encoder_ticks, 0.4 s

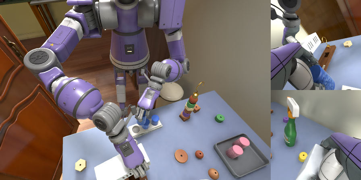R joints 97 25 -99 80 -113 40 -130, 580 13 198, -9 22 -97, 93 36 0, 63, tips 15 7 124, 21 85 125, 4 86 125, -13 86 122. L joints 23 23 -29 133 18 -74 13, 399 36 197, 20 -15 -97, -83 50 -25, 36, tips 15 -20 124, 24 -70 125, 6 -70 125, -10 -42 56. Torso joints 500. Base. Camera 717 -2 747, -65 3 -76, 7 100 -2
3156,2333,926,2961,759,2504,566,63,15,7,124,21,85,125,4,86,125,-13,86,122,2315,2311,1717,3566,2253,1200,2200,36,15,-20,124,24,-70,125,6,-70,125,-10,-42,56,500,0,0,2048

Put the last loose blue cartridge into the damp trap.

3156,2333,926,2961,758,2505,567,48,17,57,110,21,55,119,4,69,122,-12,80,121,2240,2218,1641,3440,2033,1276,2261,21,18,-51,114,22,-54,121,5,-56,120,-10,-42,56,500,0,0,2048
